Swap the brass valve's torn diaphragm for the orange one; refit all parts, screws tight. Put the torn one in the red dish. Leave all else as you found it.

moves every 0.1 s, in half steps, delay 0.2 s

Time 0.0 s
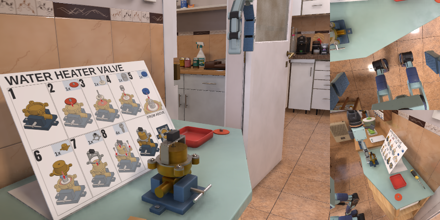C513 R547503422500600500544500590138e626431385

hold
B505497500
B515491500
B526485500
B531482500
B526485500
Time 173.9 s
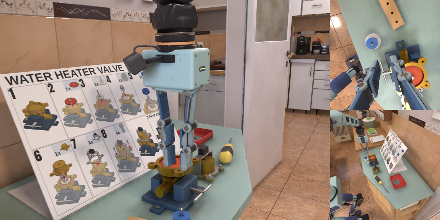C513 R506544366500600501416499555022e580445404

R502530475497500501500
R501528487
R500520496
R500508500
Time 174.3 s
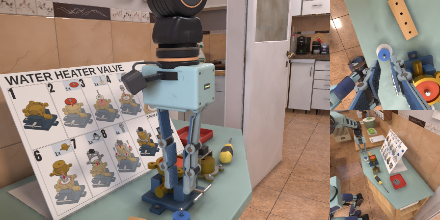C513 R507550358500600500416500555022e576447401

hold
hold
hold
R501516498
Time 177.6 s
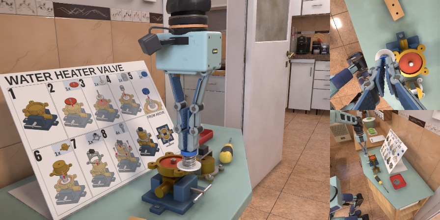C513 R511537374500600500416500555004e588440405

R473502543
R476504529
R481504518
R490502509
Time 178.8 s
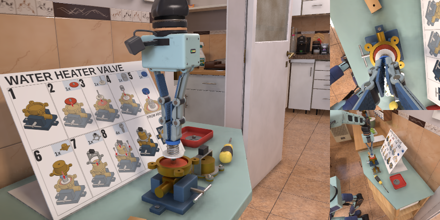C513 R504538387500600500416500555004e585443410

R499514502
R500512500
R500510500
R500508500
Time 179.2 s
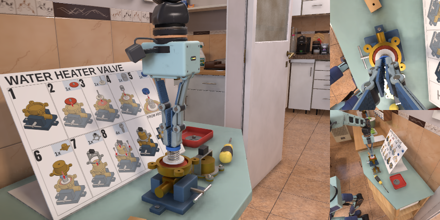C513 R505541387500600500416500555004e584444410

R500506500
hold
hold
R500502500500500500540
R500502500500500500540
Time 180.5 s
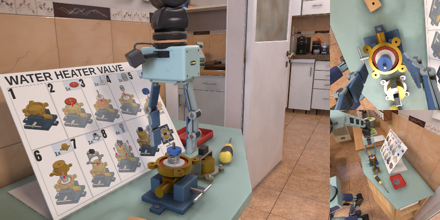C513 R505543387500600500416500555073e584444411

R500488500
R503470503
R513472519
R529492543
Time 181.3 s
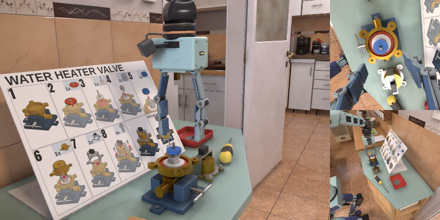C513 R510540395500600500416500555073e591441412

R537526551
R530522542
R521520531
R514518522
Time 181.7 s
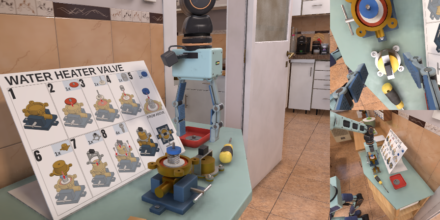C513 R520546409500600500416500555073e599438414

R508514512
hold
R500502500
hold
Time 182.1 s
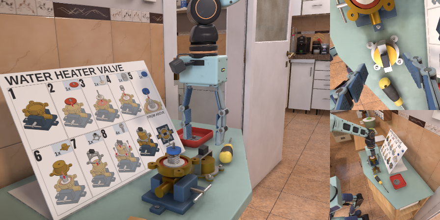C513 R523549414500600500416500555073e600438415

hold
R502518501
R502538501
R500548500
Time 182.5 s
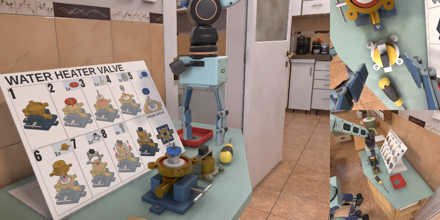C513 R523550414500600501416500555073e600438416

R500548500
R500544500
R499536502
R500528500
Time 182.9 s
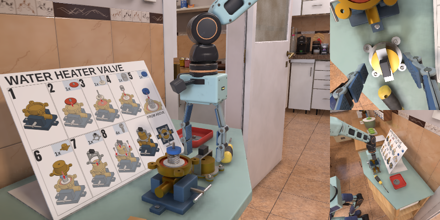C513 R523561414501600500416500555073e596441419

R500520500
R502510501
hold
R500500500
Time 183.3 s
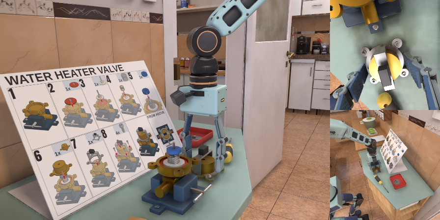C513 R523566414500600500416500555073e592443420

hold
R500500500500500500460
R500498500500500500460
R500500500500500500460
R500500500500500500460
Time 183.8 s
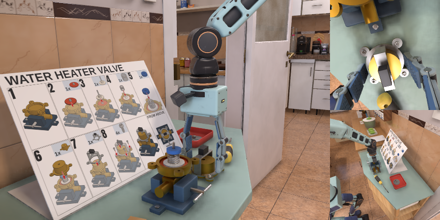C513 R523566414500600500416500555070e592443420

R500500500500500500460
R500500500500500500490
R500498500500500500490
R500482500500500500490
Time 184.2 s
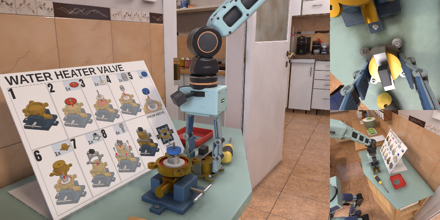C513 R523566414500600500416500555055e592443420

R500460500
R499438497
R497422497
R494410493
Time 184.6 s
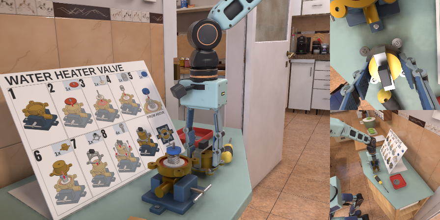C513 R523561414500600500416500555055e595441419

R490406487498500499500
R481410474
R472420459
R460436443e482506496
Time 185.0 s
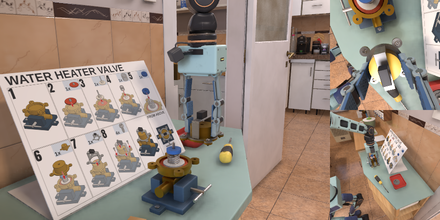C513 R522541412500600500416500555055e602437413

R453460433
R451482433
R456494437
R463504449
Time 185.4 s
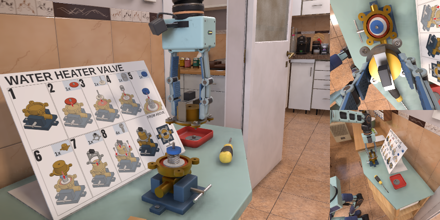C513 R513529399501600500416501555055e598438411

R470510458
R481516474
R491516485
R498510495
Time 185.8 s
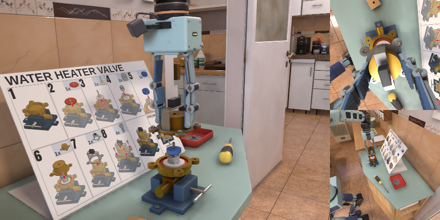C513 R505531388501600500416501555055e588442411

hold
hold
hold
R502500501
R503504499
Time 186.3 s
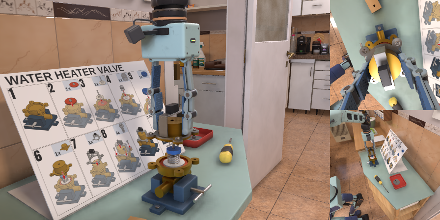C513 R505533387500600500416500555055e587443411

R501510498
R500516500
R500520500
R502522501
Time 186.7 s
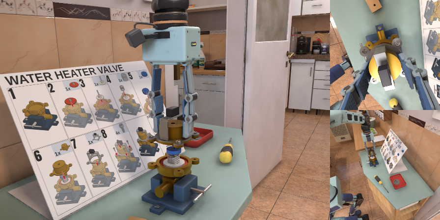C513 R505535387500600500416500555055e586443411

R500524500
R500522500
R500520500
R500514500
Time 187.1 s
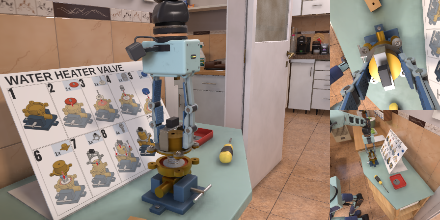C513 R505541387500600500416500555055e585444411

R502510501
R502508501
R500508500
R500508500
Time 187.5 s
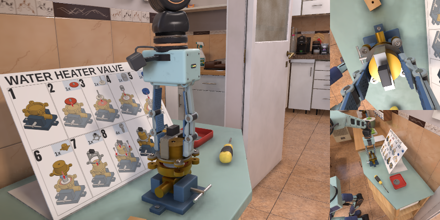C513 R505545387500600500416500555055e584445412

R500506500
R500502500
hold
hold
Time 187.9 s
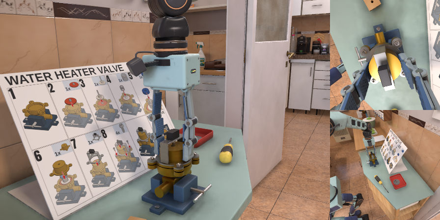C513 R505547387500600500416500555055e583445412

R500502500500500500516
hold
hold
hold
R502496501
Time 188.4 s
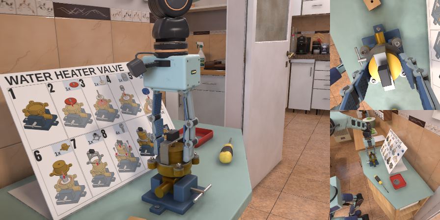C513 R505547387500600500416500555061e582445412

R502478501
R503462503503498499500
R521464522518494495500
R541476546533488490500
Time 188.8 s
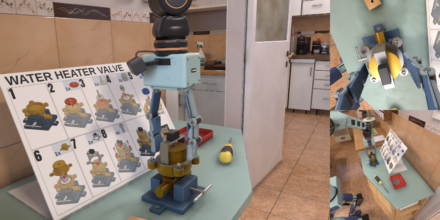C513 R505545387500600500416500555071e583445412

R555490564536486487500
R562504573534486487500
R565512577532488486500
R567514576531488485500e521490496
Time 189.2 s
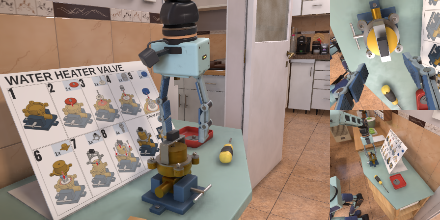C513 R513540396505598519412495548071e588441407

R565516575531488485500
R562518573530490487500
R555520564528490486500
R549522557526492485500
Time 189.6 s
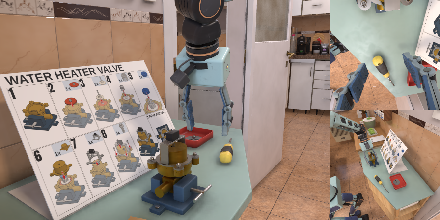C513 R527543413512590542408494538071e593439406

R539524546524492486500
R529526534521494487500
R519526521518496488500
R507524510513496490500
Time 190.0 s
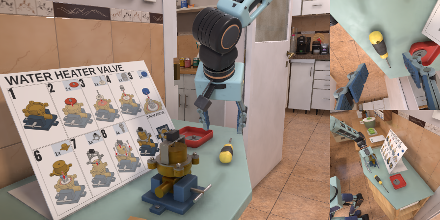C513 R538548426516579560405497530071e592439405

R503514503
R502504501503498499500
hold
hold
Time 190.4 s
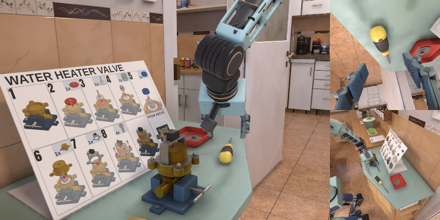C513 R540552429520571568404500527071e585442406

R499518502500502500479
R499538506
R500548509500502500500
R504548511
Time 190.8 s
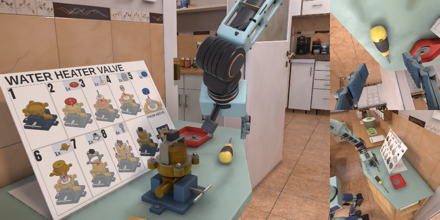C513 R540554429520571568404500528069e584443406

R502544510
R501536507
R500528504
R501520503
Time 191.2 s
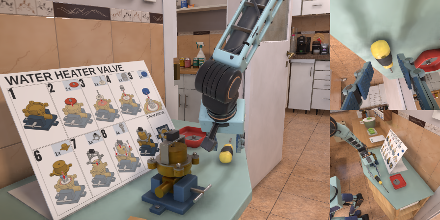C513 R541564432520571568404500529050e577448408

R500512500
hold
hold
R500498500500500500480
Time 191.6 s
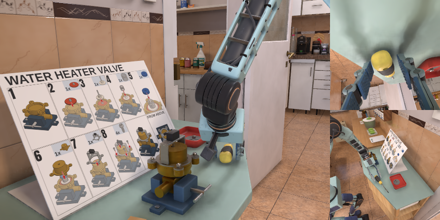C513 R541569432520571568404500529050e574450409

hold
R500500500
hold
hold
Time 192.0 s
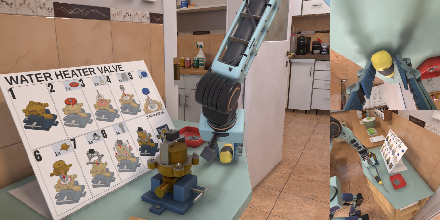C513 R541569432520571568404500529035e575450409

hold
R500496500497500501496e507496510
R501476503492500503500
R503452508482500505500
R505428509467500510500
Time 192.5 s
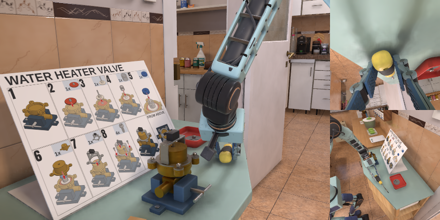C513 R541569432520571567404500528033e575450410

R507412514453502512500
R508404517443502516500
R506400520437500520500
R506406520432500520500
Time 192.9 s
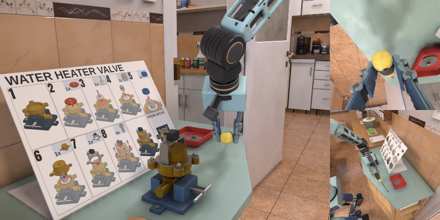C513 R542554434515586549404500529033e597437409

R504416521429500521500
R501430522427500522500
R504446521427500522500
R505468519429500523500
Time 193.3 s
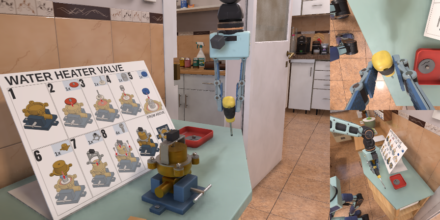C513 R543534438500600500404500529033e617432404

R505484518431500522500
R504500515437498518500
R503512512447498516500
R503522508459500513500
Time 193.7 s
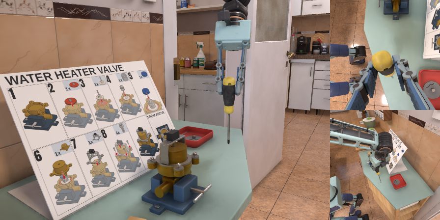C513 R544526443484585450404499529033e617437423

R504526506470502509500
R501524503
R500520500496500500500
R498514495
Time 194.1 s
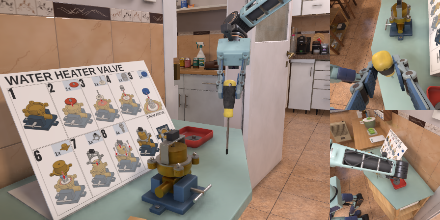C513 R545529445477563425404500529033e618447443

R499510497503500499500
R501508498512500497500
R499506497527500492500
R498506495538500488500
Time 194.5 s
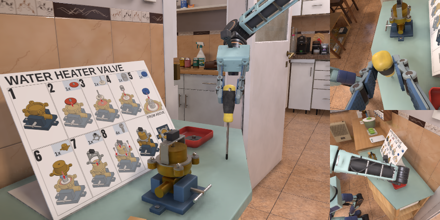C513 R545532444477561424404500529033e617449445

R496504494545500487500
R498504495548502486500
R497504492545502487500
R497504497532500492500
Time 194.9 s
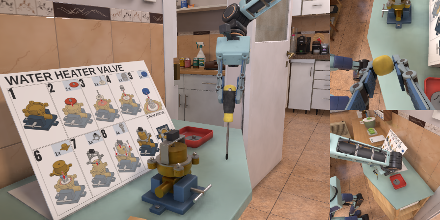C513 R544532444483579442404500528033e616441432

R498504499
hold
hold
R497504497512500497500
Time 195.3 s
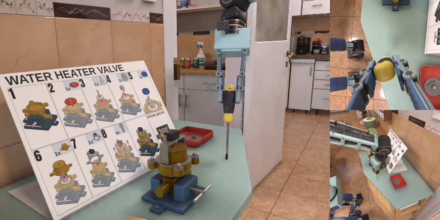C513 R544532443488591461404500528032e616436420

R497504492523500493500
R497502492527502492500
R498504495527502494500
R498504499517500496500
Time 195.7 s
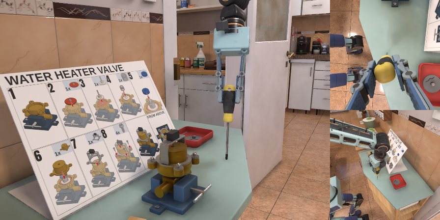C513 R544532443491594468404500528032e616435417

hold
hold
hold
R491480485503502499490
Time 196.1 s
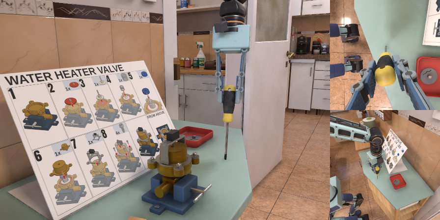C513 R544532442494598479404500528032e616433411

R481456468504506500490
R473448447505510498490
R466450433507512494500
R459454425507512494500
